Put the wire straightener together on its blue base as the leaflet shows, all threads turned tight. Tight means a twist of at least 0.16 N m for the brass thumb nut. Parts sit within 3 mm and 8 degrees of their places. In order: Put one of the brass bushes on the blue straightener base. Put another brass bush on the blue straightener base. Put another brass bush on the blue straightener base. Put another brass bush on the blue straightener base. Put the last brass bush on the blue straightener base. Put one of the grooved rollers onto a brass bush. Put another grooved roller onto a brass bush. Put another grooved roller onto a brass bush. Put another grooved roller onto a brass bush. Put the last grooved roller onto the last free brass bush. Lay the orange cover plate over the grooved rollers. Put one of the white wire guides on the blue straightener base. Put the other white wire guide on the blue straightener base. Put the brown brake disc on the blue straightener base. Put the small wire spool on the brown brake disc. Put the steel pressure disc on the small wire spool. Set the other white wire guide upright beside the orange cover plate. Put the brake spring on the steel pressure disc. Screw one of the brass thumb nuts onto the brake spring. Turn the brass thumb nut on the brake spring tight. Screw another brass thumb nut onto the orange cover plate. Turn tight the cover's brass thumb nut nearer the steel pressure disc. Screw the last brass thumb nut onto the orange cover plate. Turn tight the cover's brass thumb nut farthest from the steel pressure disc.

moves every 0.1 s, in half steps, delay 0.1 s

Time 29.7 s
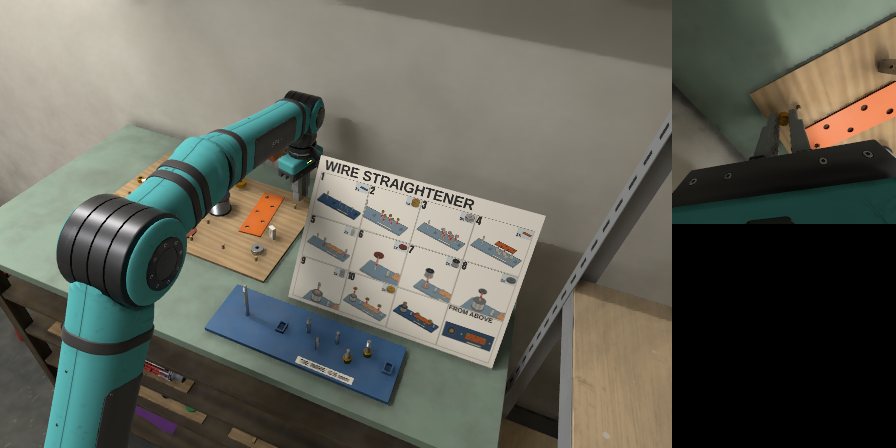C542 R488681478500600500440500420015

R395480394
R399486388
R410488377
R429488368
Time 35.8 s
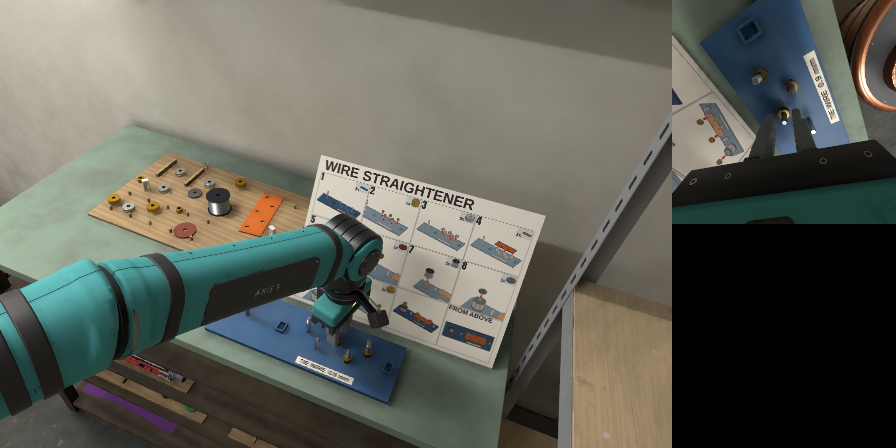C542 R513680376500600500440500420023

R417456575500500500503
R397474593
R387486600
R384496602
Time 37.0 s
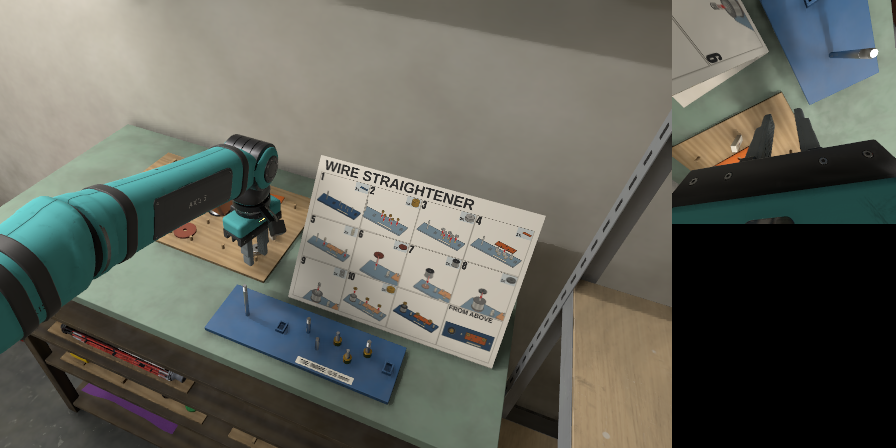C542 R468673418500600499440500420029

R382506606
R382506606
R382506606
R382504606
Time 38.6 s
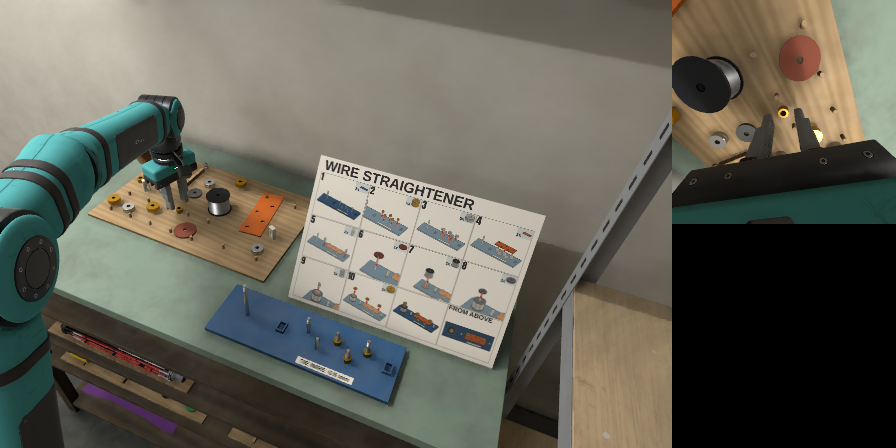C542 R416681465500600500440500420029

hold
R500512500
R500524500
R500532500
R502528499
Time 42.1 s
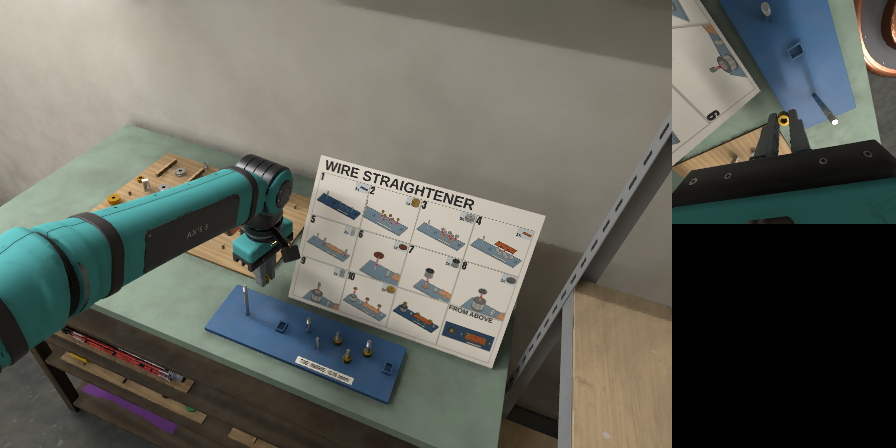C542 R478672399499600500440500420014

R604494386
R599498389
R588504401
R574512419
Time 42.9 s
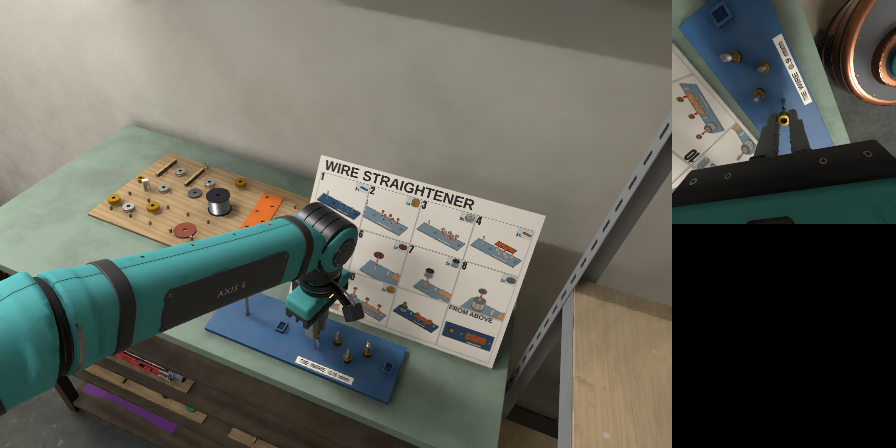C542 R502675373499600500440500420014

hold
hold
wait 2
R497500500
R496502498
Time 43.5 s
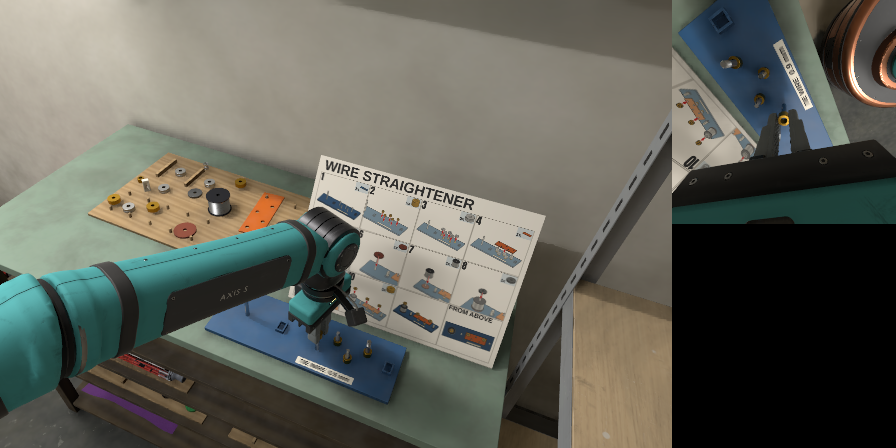C542 R503676373500600500440500420014

R496506498
R498508497
R499510498
R499512498
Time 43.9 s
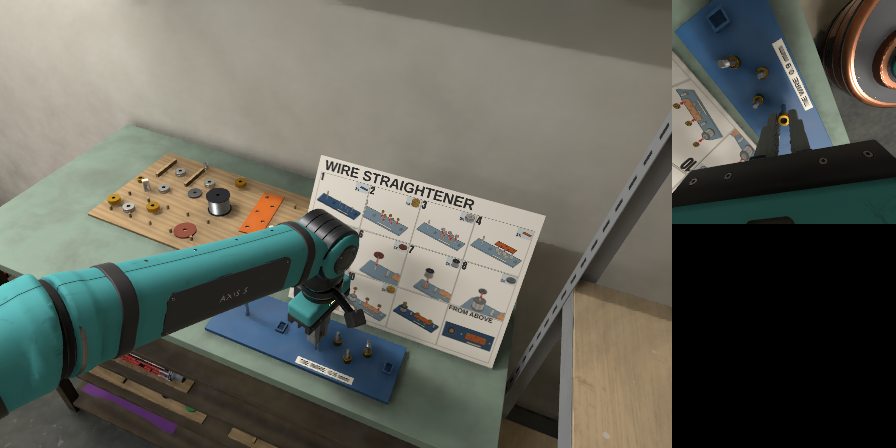C542 R503677373500600500440500420014

R499512498
R499512498
R499512498
R499512498
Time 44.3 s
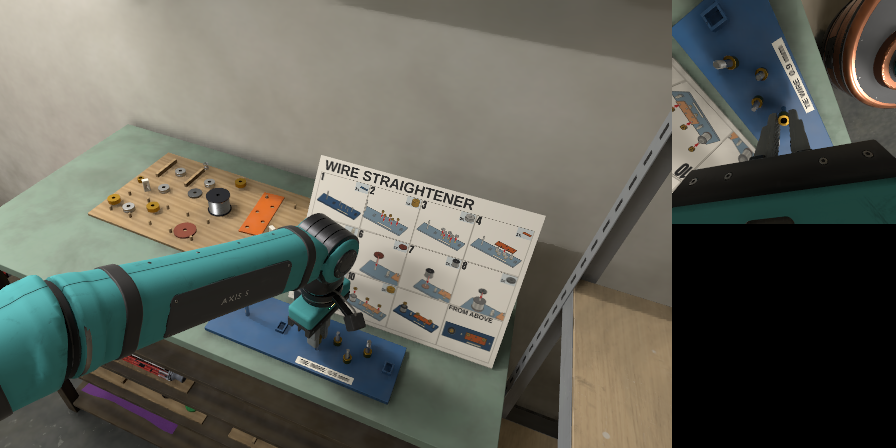C542 R503679373500600500440500420014

R499512498
R499512498
R499512498
R499512498
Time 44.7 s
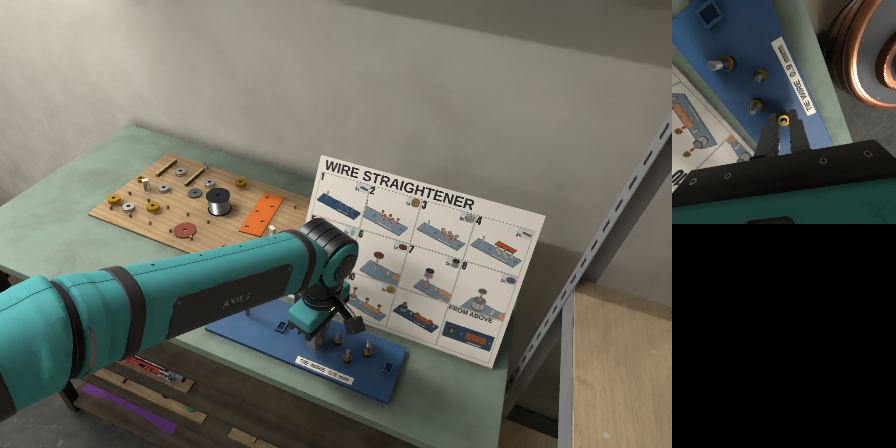C542 R503681373500600500440500420014

R499512498
R499512498
R499512498
R498512497
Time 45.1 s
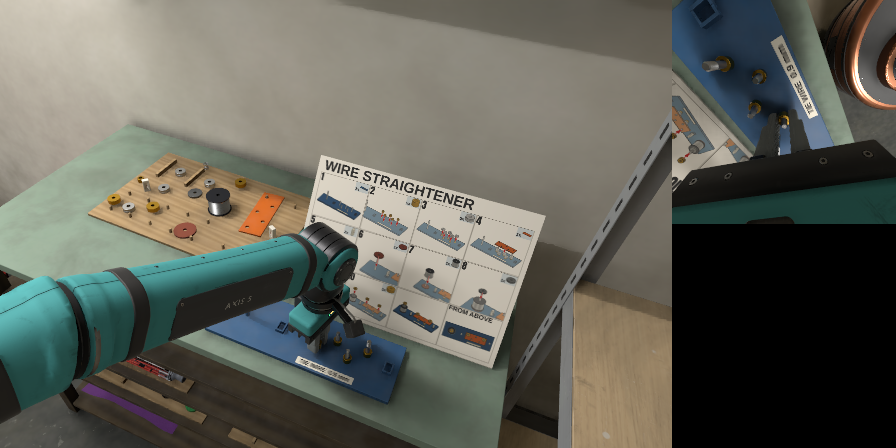C542 R503684373500600500440500420014

R498510497
hold
R497502500
R497500500500500500510
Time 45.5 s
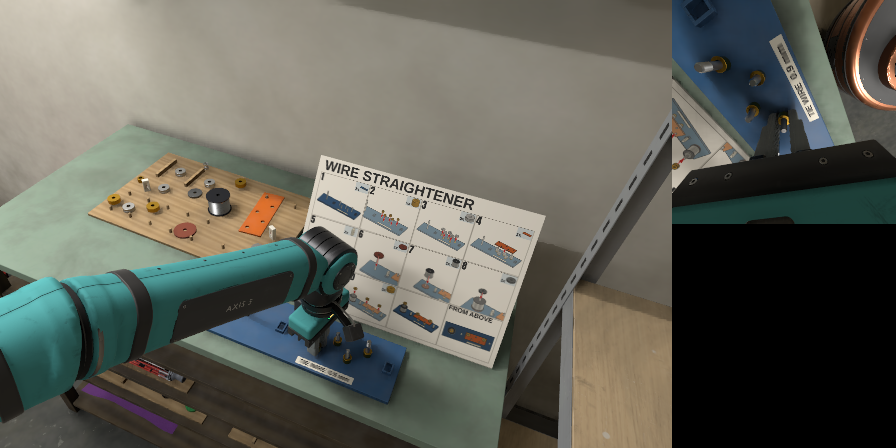C542 R503686373500600500440500420014

R499500498500500500509
hold
R499498498
hold
hold
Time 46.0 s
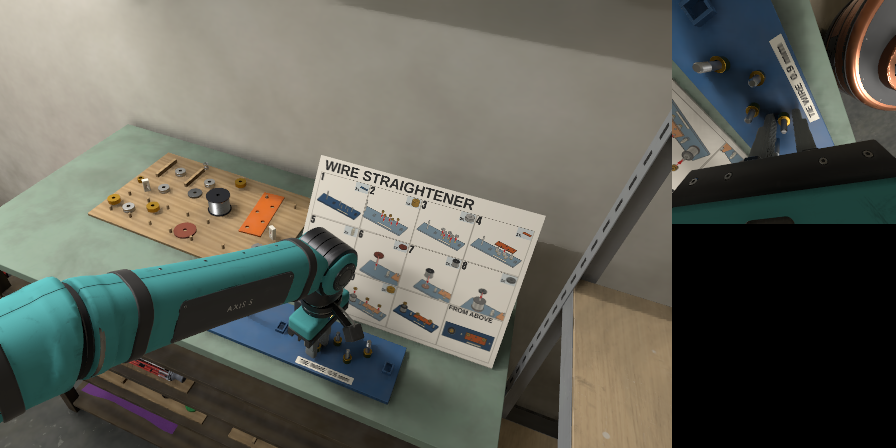C542 R503686373500600500440500420023

R499470498
R497442500
R487422510
R471422525
R445438554
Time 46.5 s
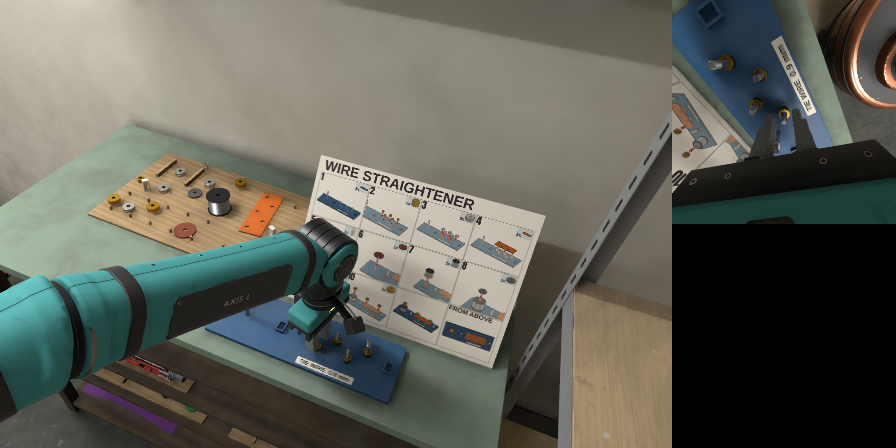C542 R503680373500600500440500420023

R421454578
R401472598
R392484606500500500503
R388494610
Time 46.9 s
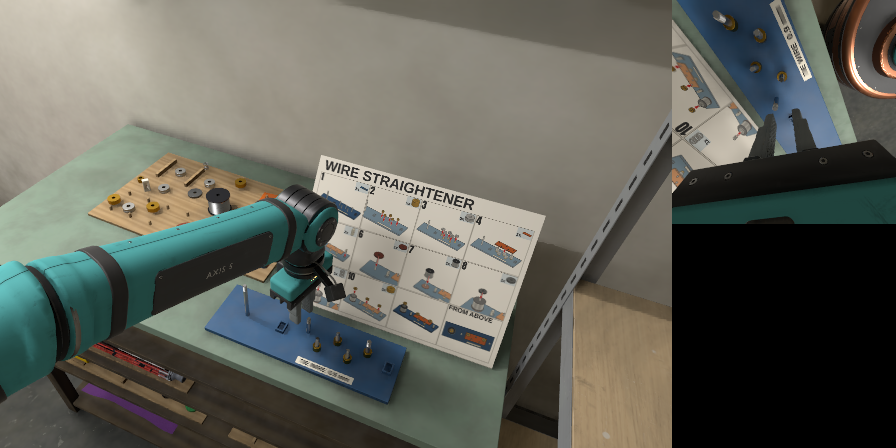C542 R493672383500600500440500420023

R386498611
R384502612
R384502612
R385502614
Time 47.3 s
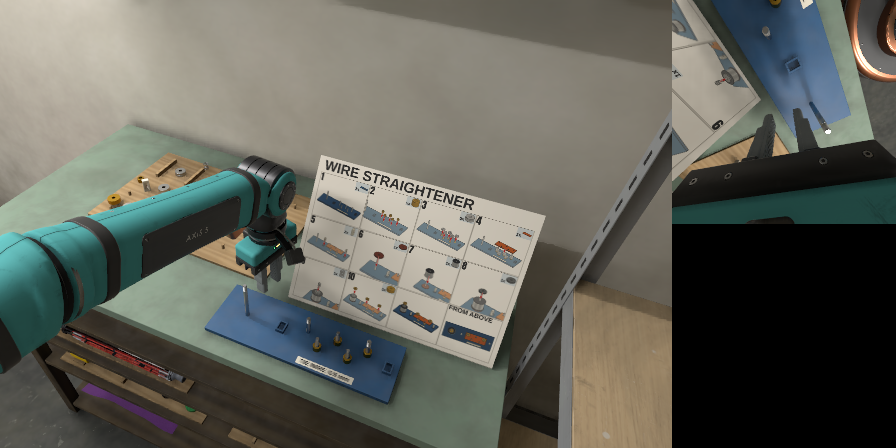C542 R477671400500600499440500420026

R385502614503500500504
R385502614
R384504612
R384504612
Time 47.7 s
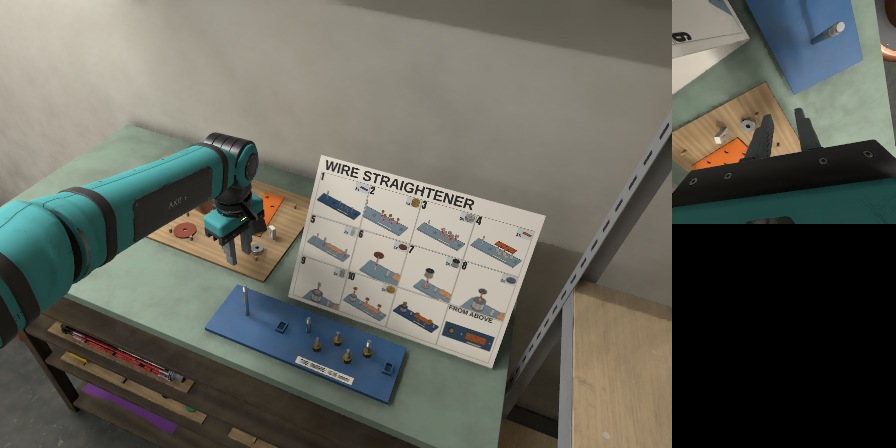C542 R460672417501600499440500420030

R384504612
R385504614
R386502614
R385502614
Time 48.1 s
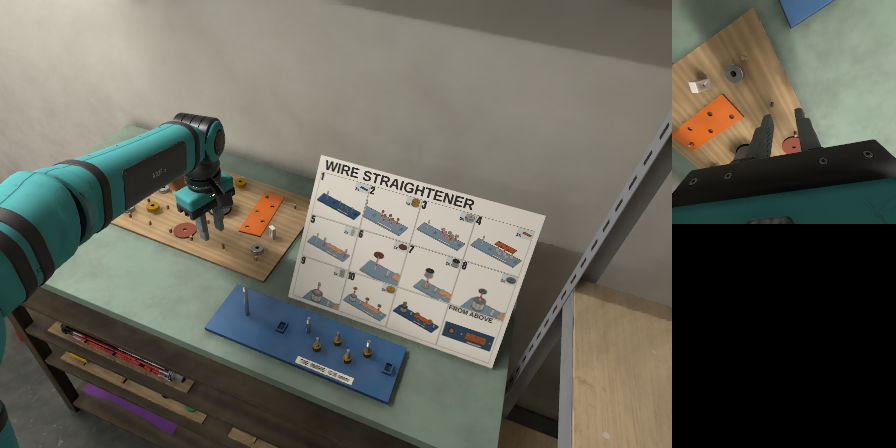C542 R442673435501600500440500420030

R386504614
R385504614
R386504614
R386504614
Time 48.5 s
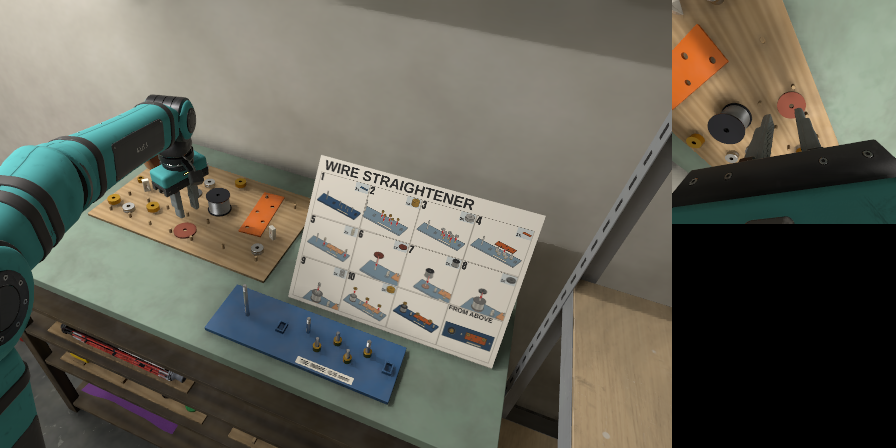C542 R425673452501600500440500420030

R386504614
R387504613
R387504613
R390508610
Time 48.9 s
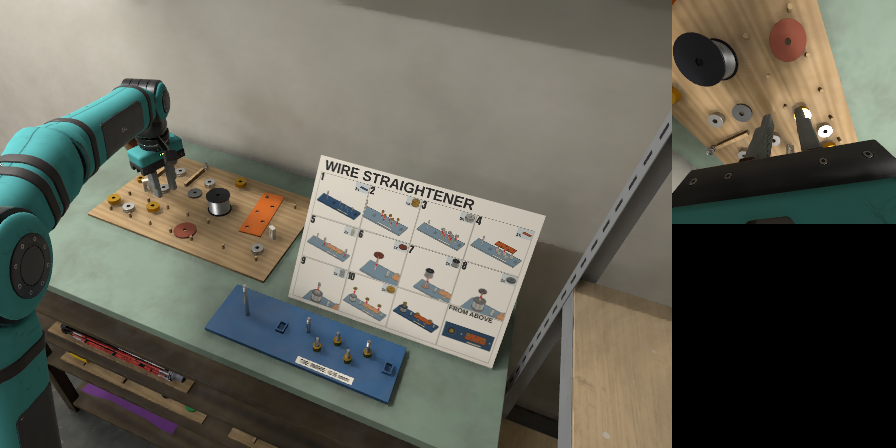C542 R408674470501600500440500420030

R394512605
R407520593
R421526577
R447532553
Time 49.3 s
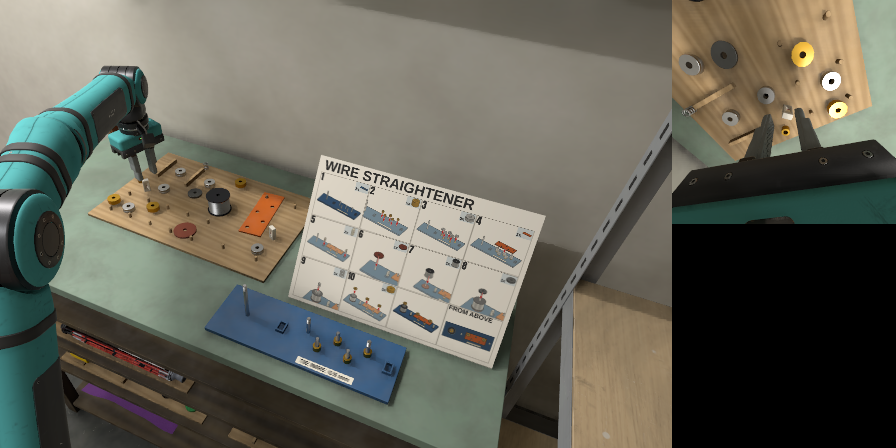C542 R392676486501600500440500420030

R469532531
R485522514
hold
hold
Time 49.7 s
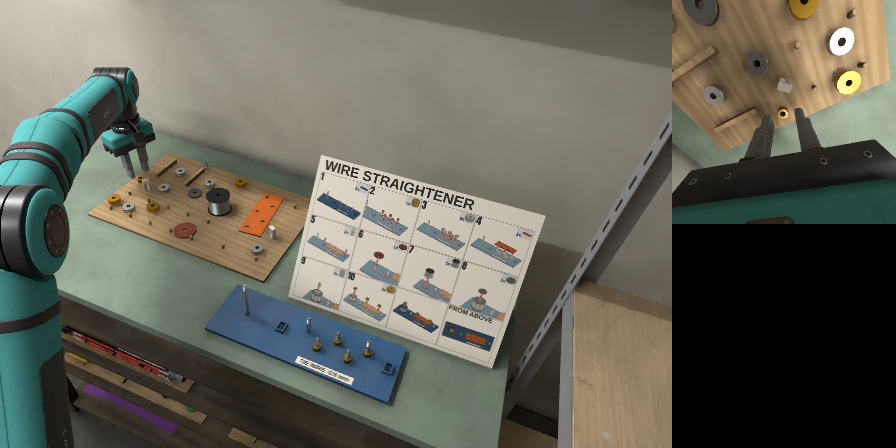C542 R385681493501600500440500420030

hold
R502498499
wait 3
R503496498
hold
hold
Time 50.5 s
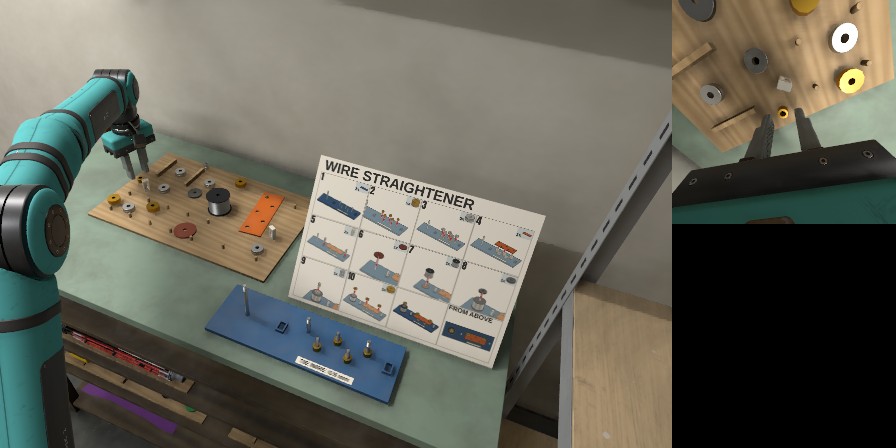C542 R385681493500600500440500420030

R504512499
R503524500
R503530500
R502526499
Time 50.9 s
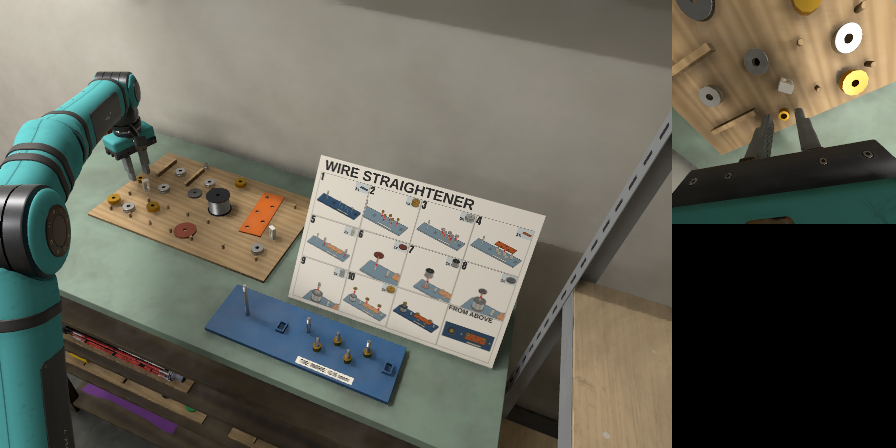C542 R385684494500600500440500420030

R500516497
hold
hold
hold
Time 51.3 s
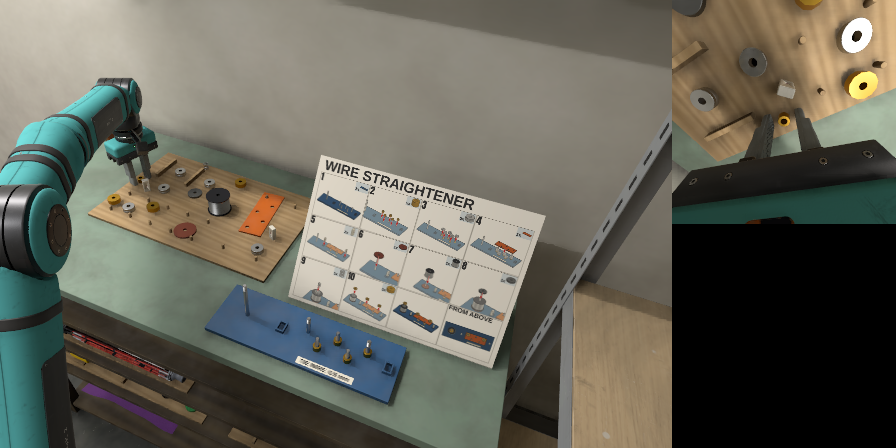C542 R385687494500600500440500420030

R502498499500500500478
hold
hold
hold
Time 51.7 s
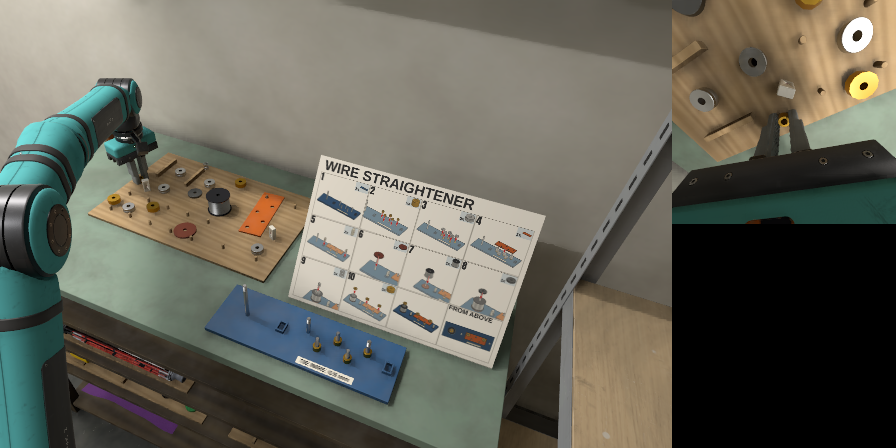C542 R385687494500600500440500420014

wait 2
R502472499
R505450494
R524432475
R547432452
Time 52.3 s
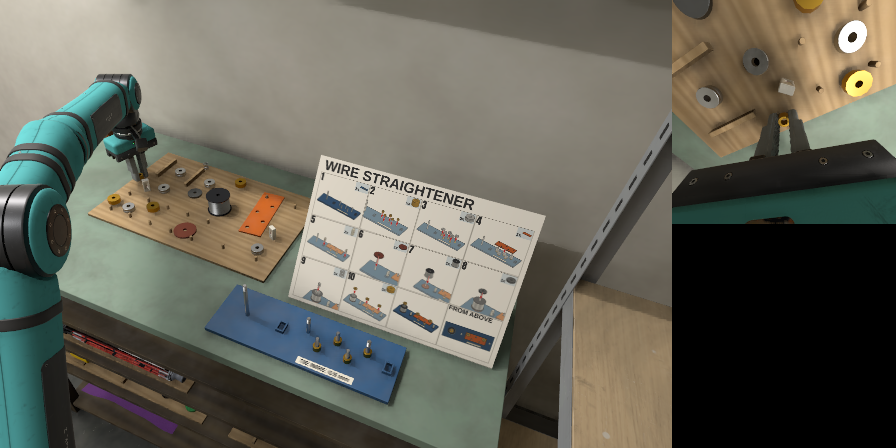C542 R385683493500600500440500420014

R573442427
R592456410
R604470396
R611480391
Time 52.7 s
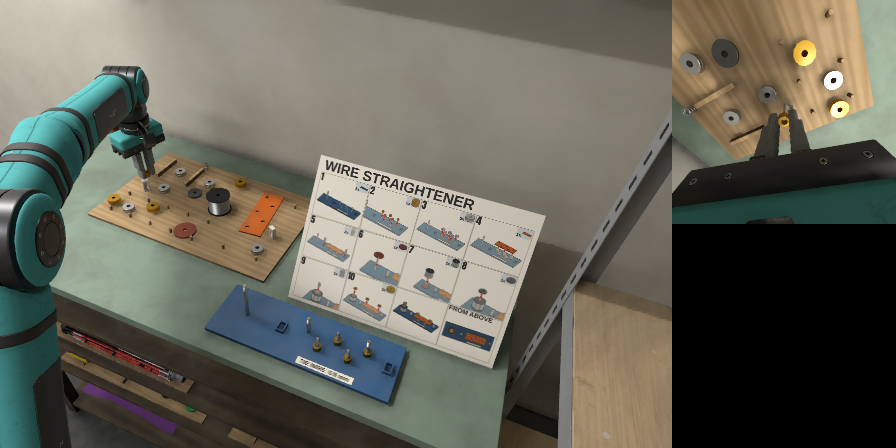C542 R396675483500600500440500420014

R613486387
R613488387
R613490387
R613490387
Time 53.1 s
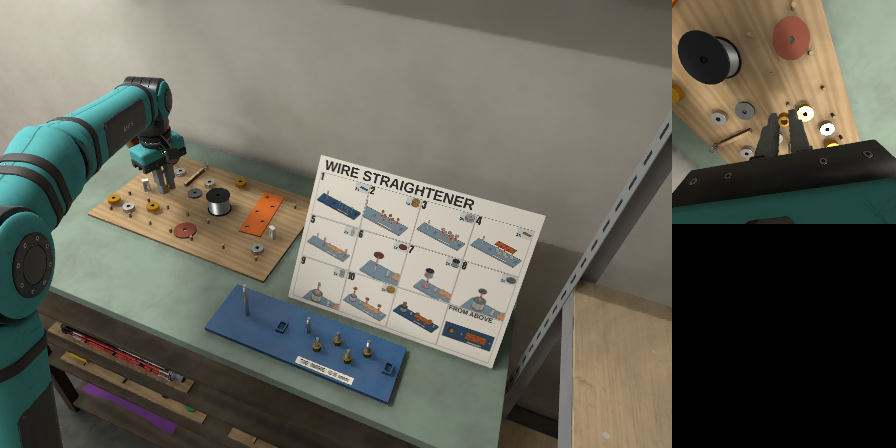C542 R413673467500600501440500420014

R613492387
R613492387
R613492387
R613490387
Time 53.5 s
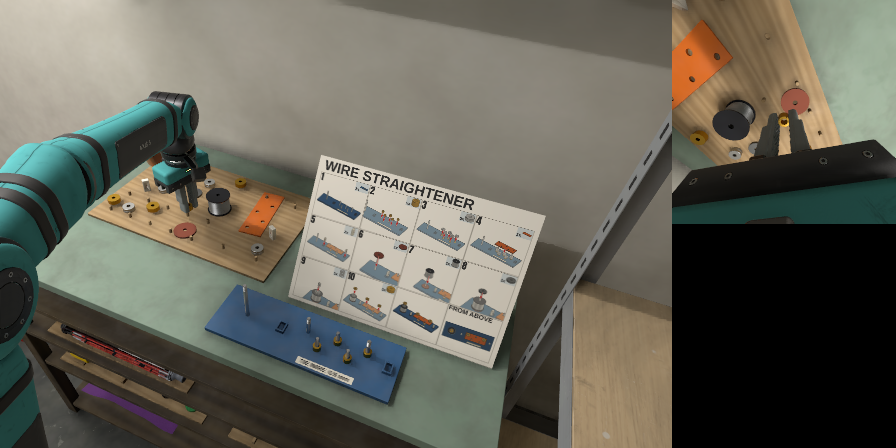C542 R430672450500600501440500420014

R613490387
R613490387
R613492387
R613492387
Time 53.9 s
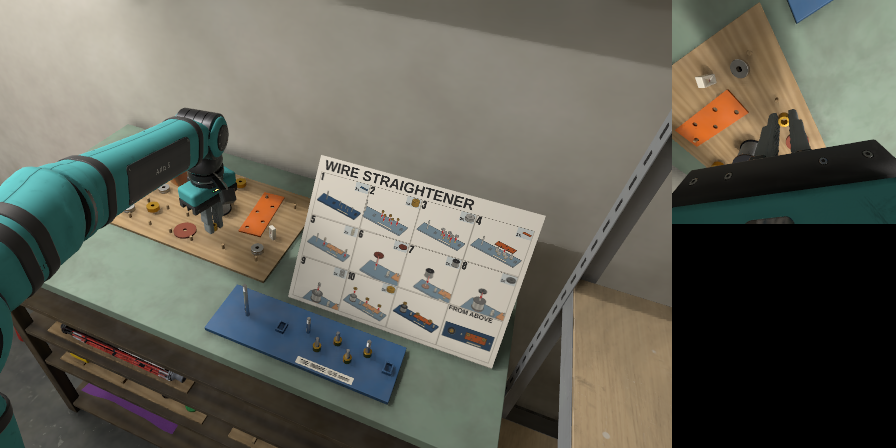C542 R447671433500600501440500420014

R611490388
R611490388
R611490388
R613490387
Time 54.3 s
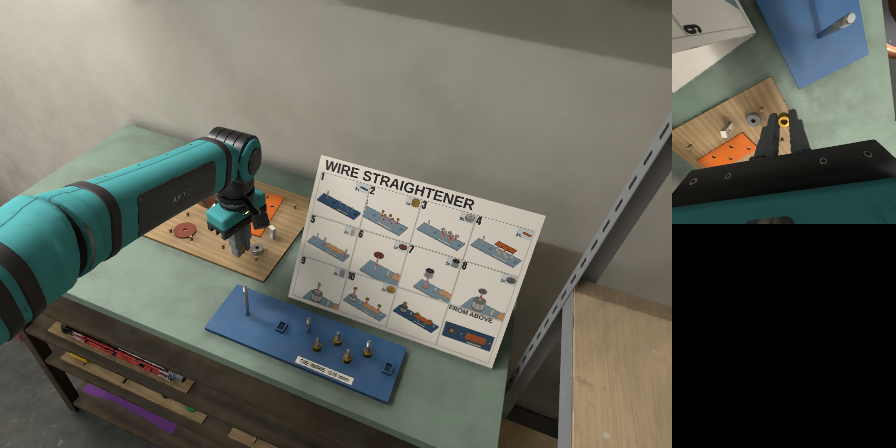C542 R464670416500600501440500420014

R613492387
R613492387
R609496389
R606500395
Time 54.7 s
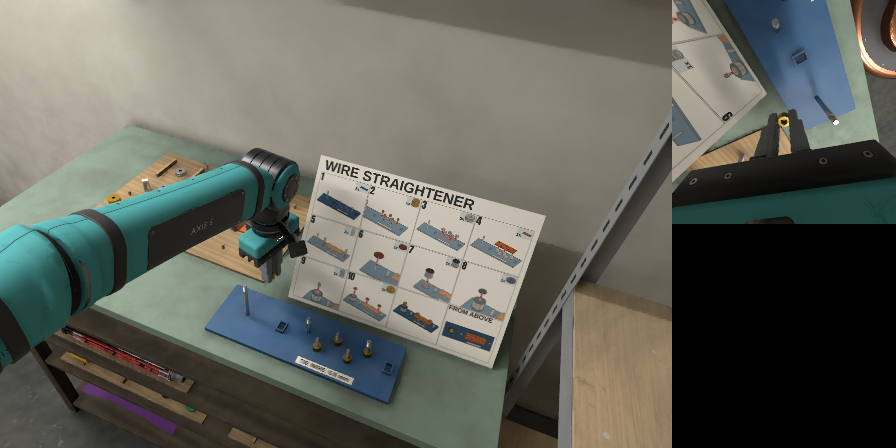C542 R482669399500600501440500420014

R594508406
R580514420
R558520441
R537522462
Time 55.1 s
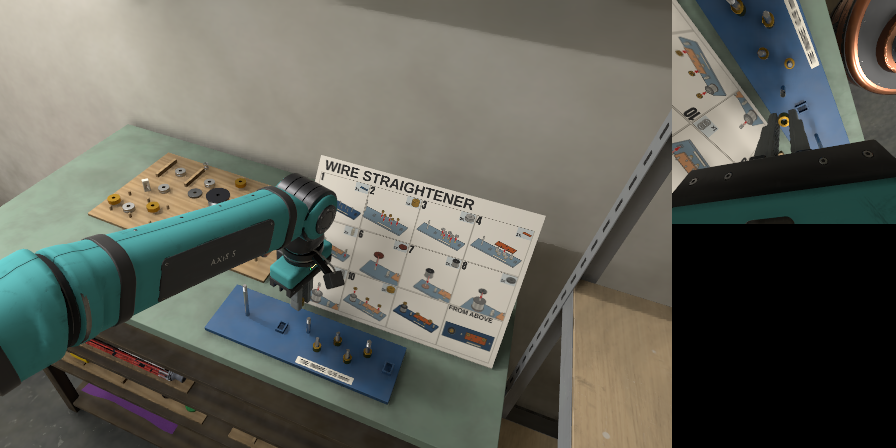C542 R496671385500600501440500420014

R519516478
hold
R504502495500500500500
R500498497
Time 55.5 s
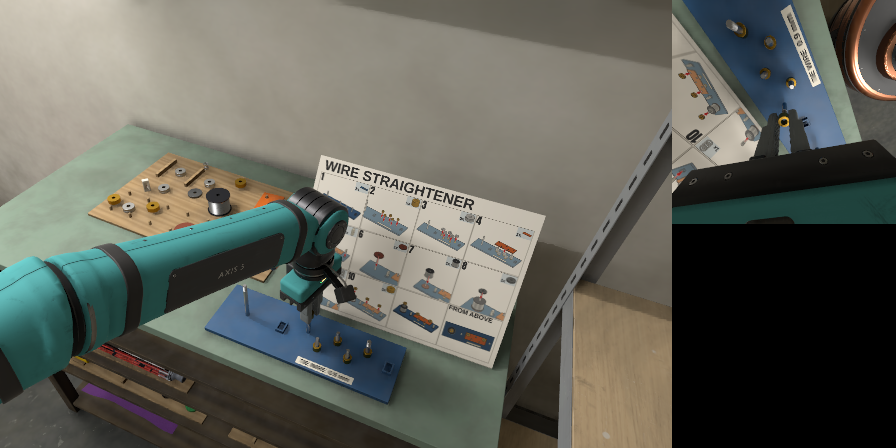C542 R499673381500600500440500420014

hold
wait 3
R497498500
R494498499
hold
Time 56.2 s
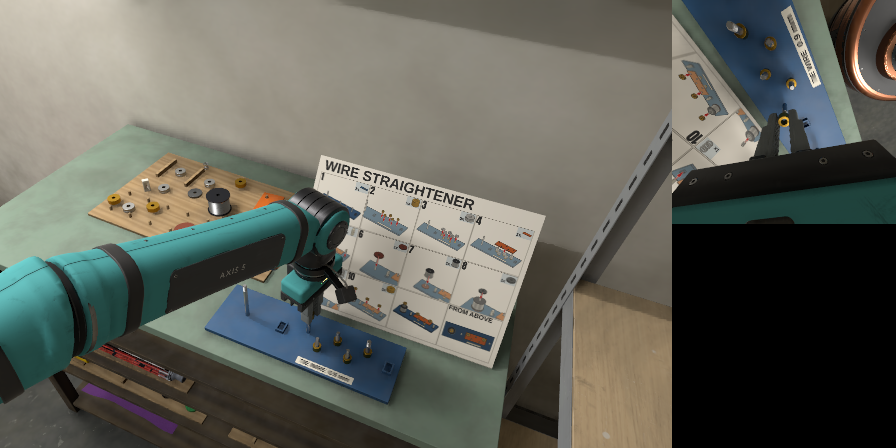C542 R500674381500600500440500420014

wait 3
R499498498
R499500498
R499502498
R499506498
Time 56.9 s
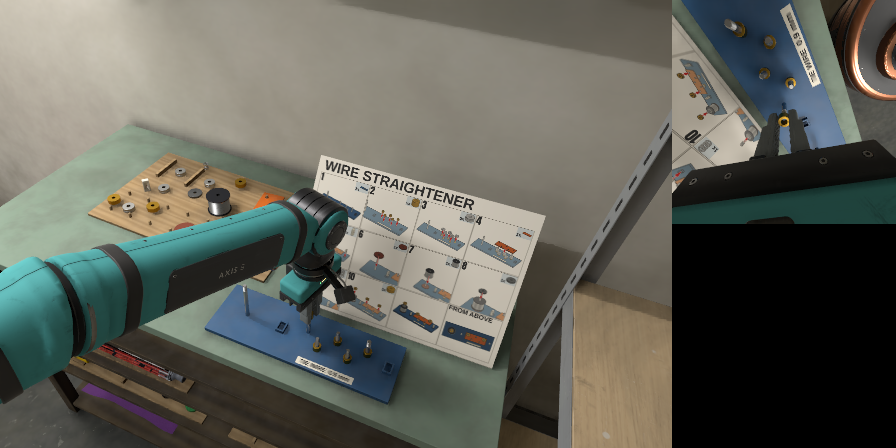C542 R499674381500600500440500420014

R499510498
R499512498
R499512498
R499512498
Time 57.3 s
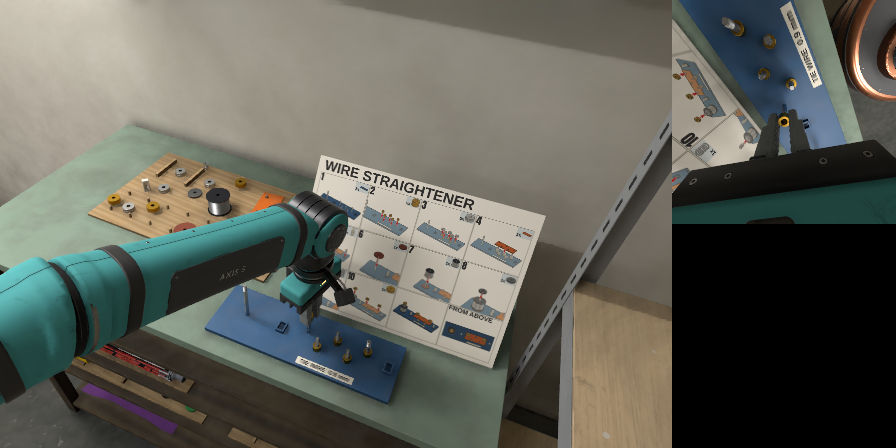C542 R499676382500600500440500420014

R499512498
R498512497
R498512497
R499512498
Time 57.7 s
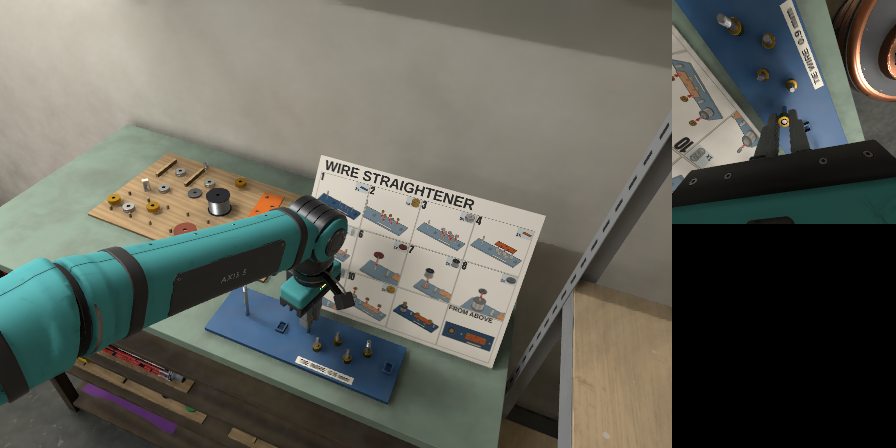C542 R499678381500600500440500420014

R499512498
R499514498
R499512498
R499512498
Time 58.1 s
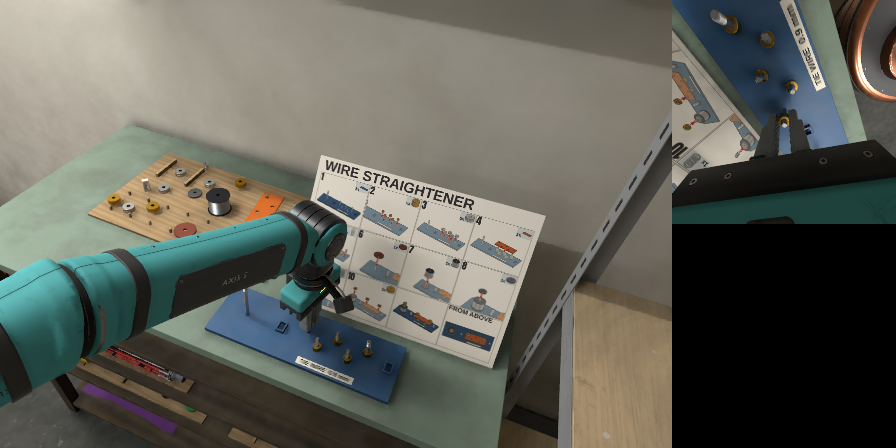C542 R499680381500600500440500420014

R499512498
R499512498
R499512498
R499512498
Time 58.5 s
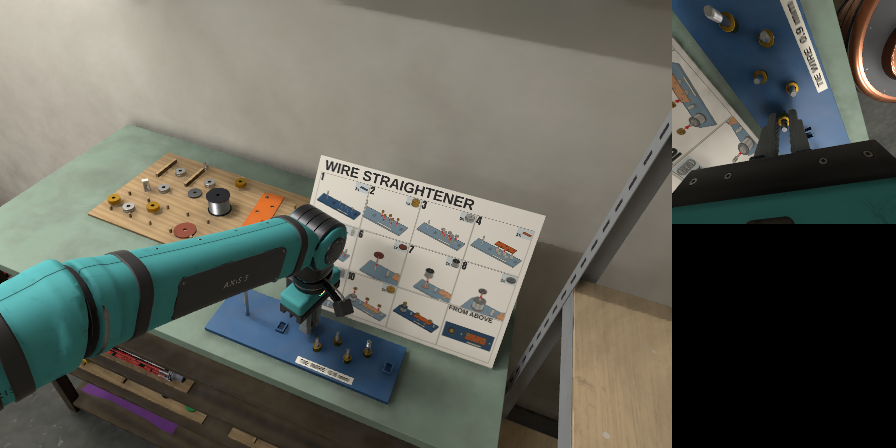C542 R499682382500600500440500420014

R499514498
R499514498
R499512498
R499508498
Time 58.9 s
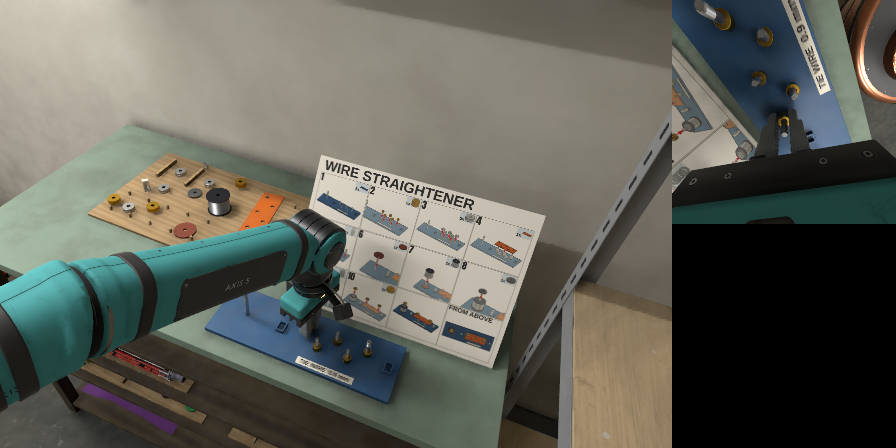C542 R499685382500600500440500420014

R499504498
hold
R499500498500500500510
R499498498500500500509
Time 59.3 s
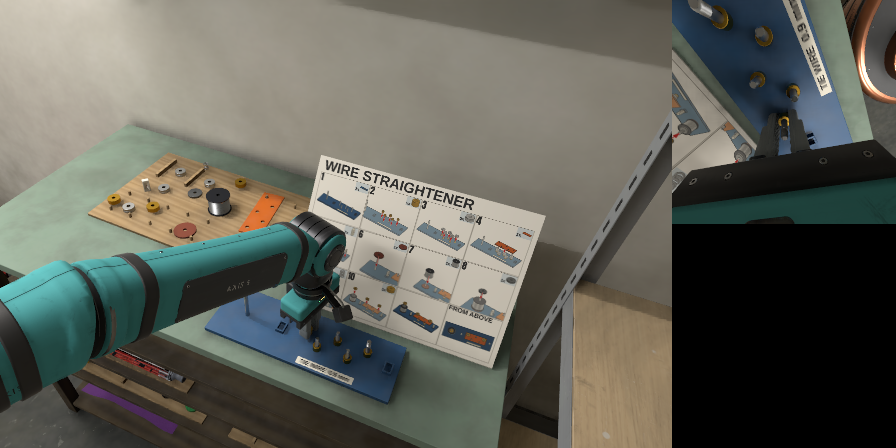C542 R499686382500600500440500420017

hold
hold
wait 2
R499472498
R496444498
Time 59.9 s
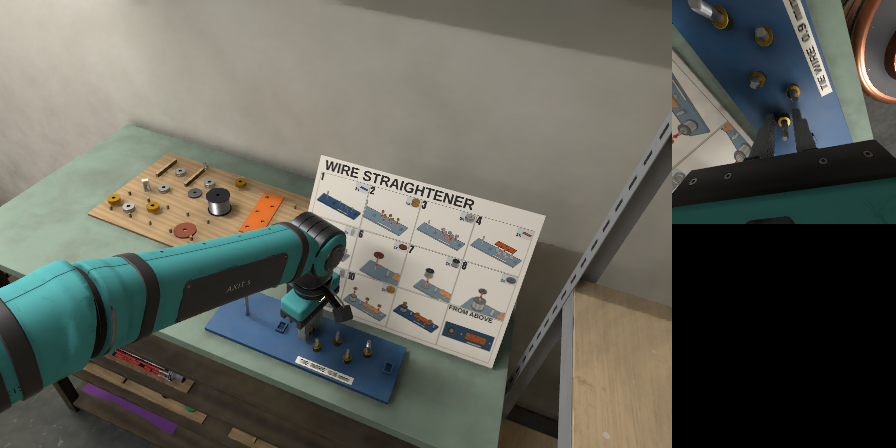C542 R499686382500600500440500420023

R488422504
R473416511
R445434529
R416456548500502500510
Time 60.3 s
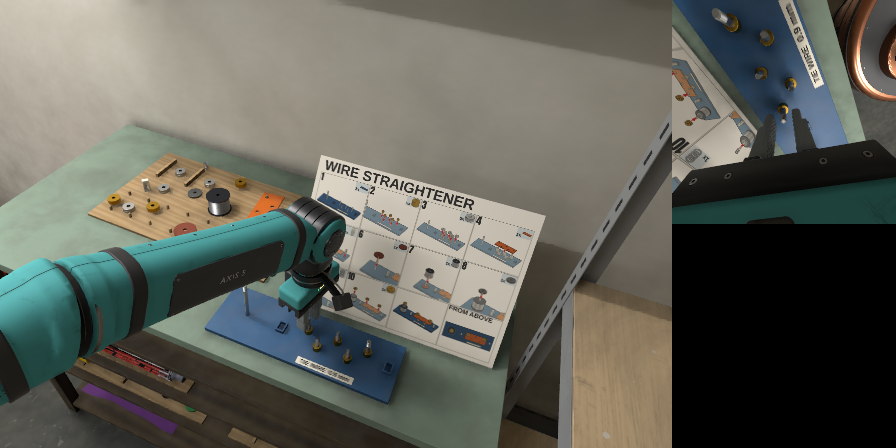C542 R498677382500600500440500420023

R402480572
R400496593500504500509
R411504611
R424510624501504502500
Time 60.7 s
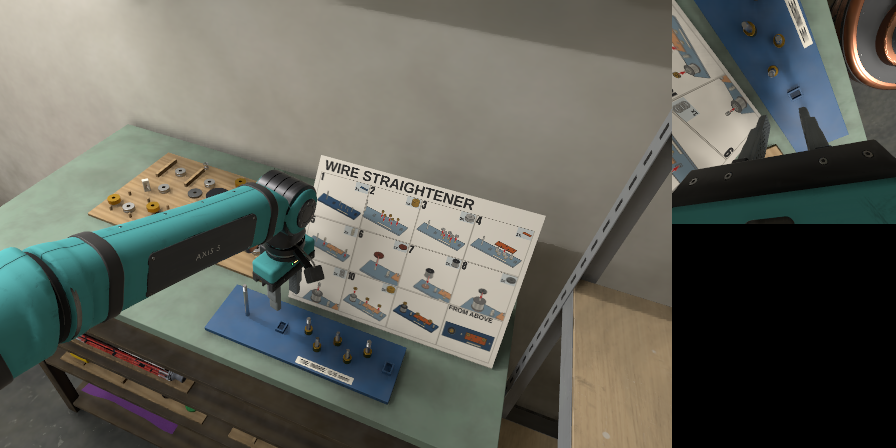C542 R485672391500600500439500421042

R437510633
R446512639501504502500
R452516638
R457520632
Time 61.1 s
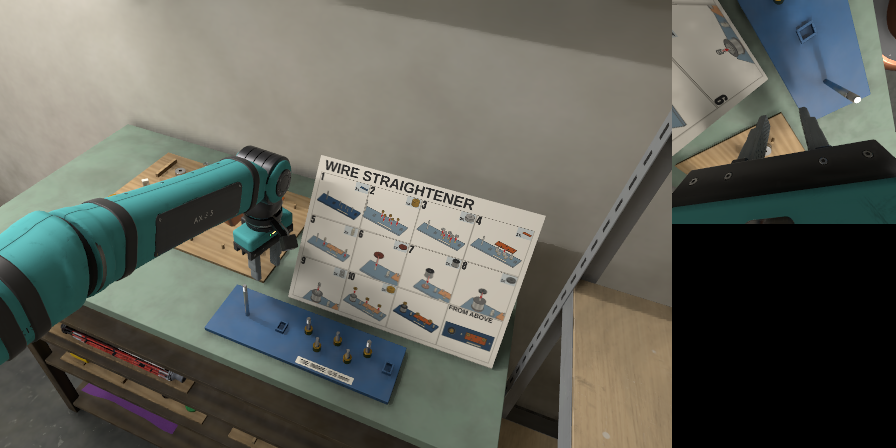C542 R475673411500600500437500422042

R462526616503502500500
R472528595503502500500
R479530566
R487530541
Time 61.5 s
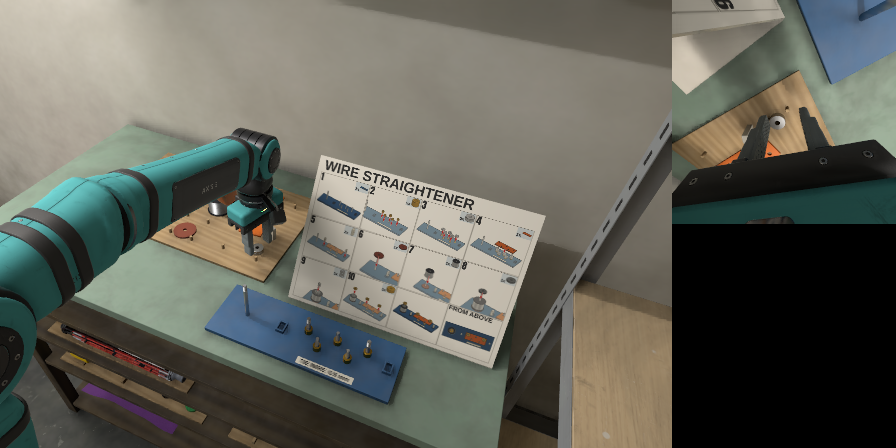C542 R469677430500600500436500423042

R494520521
R496512508
R497502503500500500500
hold
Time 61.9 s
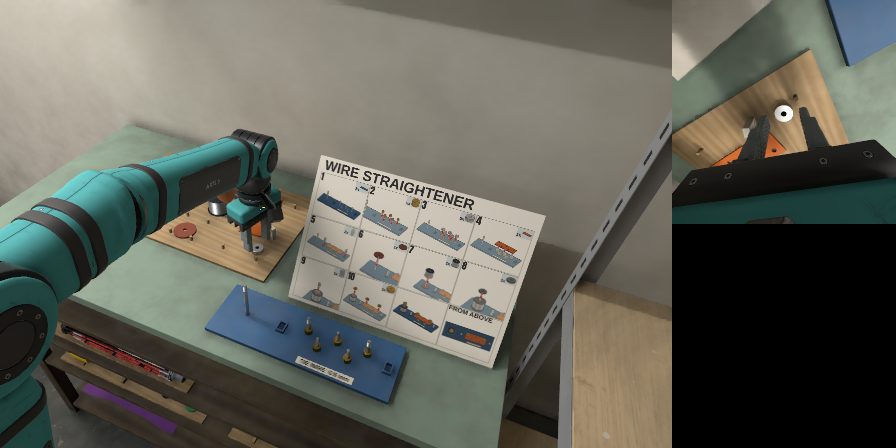C542 R468681435500600500436500423042

hold
R499498498
R499500498
R499512498
R499526498
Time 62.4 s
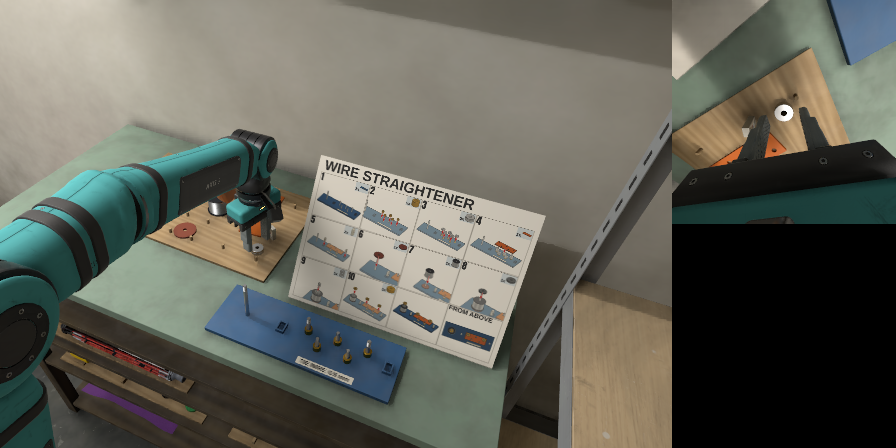C542 R468681435500600500436500423042

R499532498
R499528498
R499518498
hold
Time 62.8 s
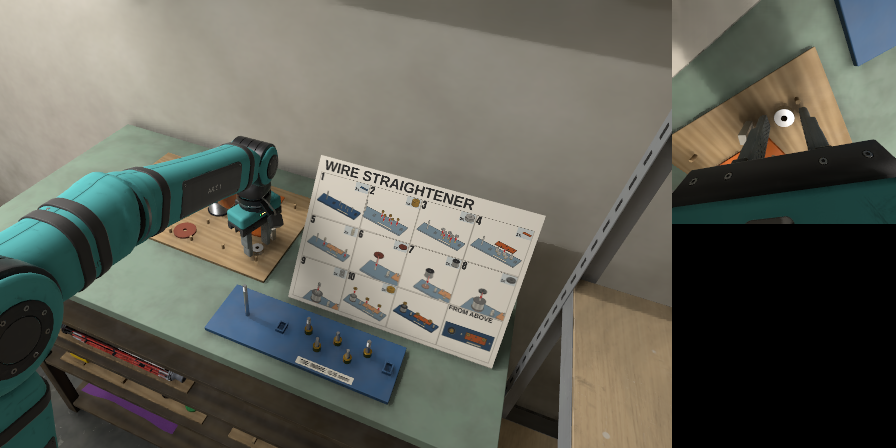C542 R468686435500600500436500423042

hold
hold
R499498498500500500476
hold
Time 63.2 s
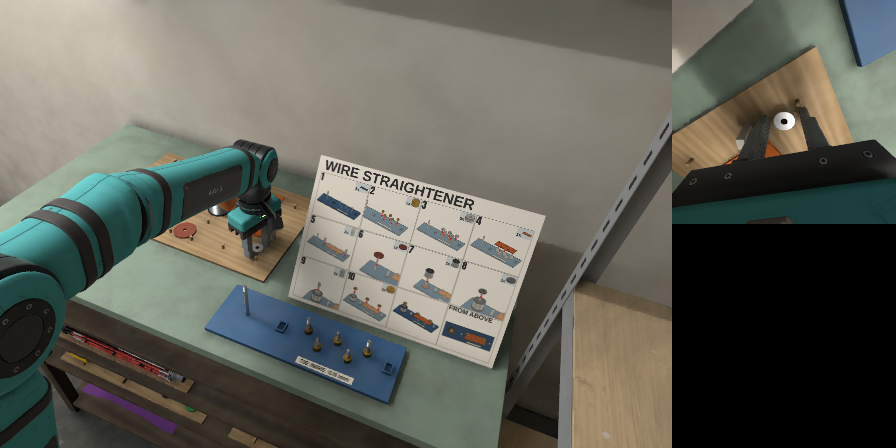C542 R468687435500600500436500423042

hold
hold
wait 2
R501470492
R503444482
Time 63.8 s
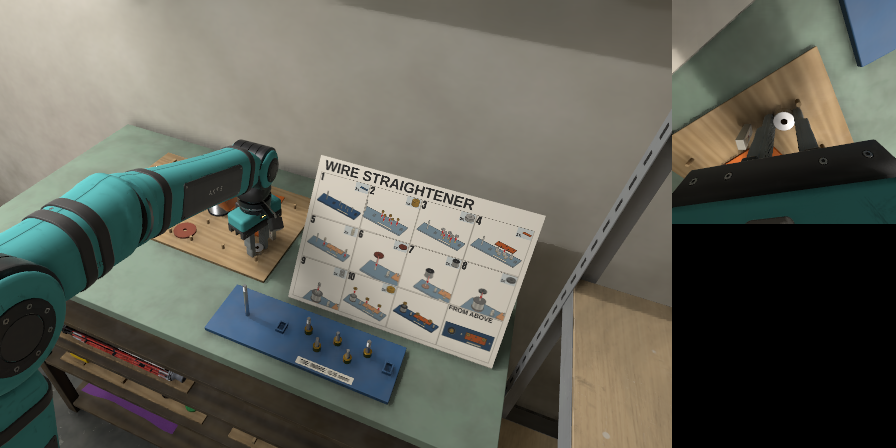C542 R468687435500600500436500423026

R513424453
R526420421
R541436390
R556454373500498500500
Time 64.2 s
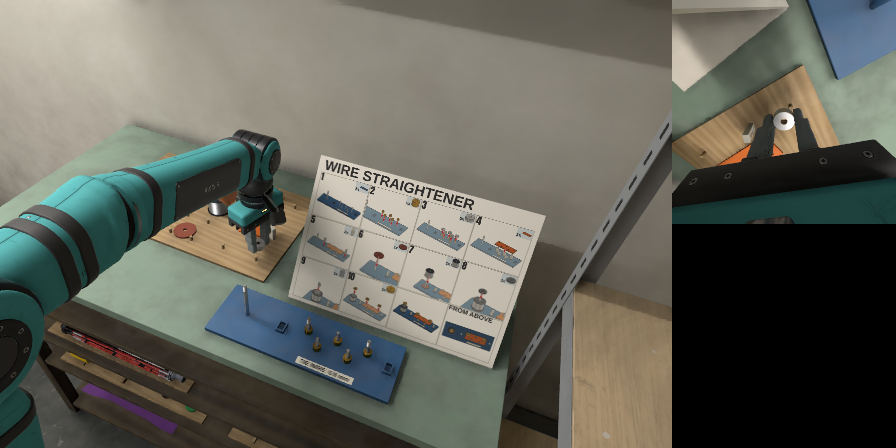C542 R470677428500600500436500423026

R570468369
R583474371499496498500
R596478377
R606480383
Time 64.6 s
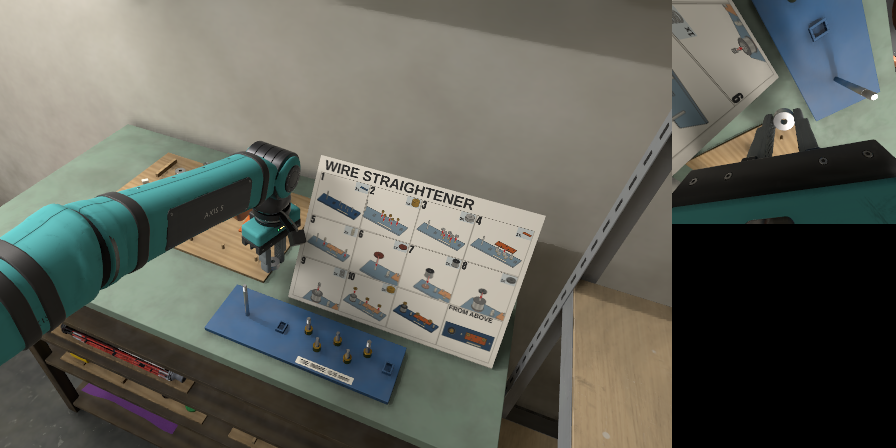C542 R481672409499600501437500422026

R614480390499498498500
R618478395499498498500
R622480397499496498500
R625482400
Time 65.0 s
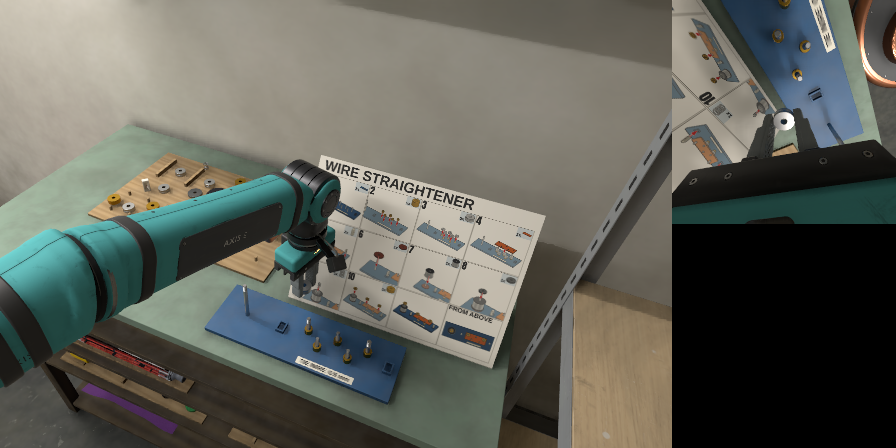C542 R498669392499600501438500421026

R624488402
R620496407499498498500
R604510419
R586522431
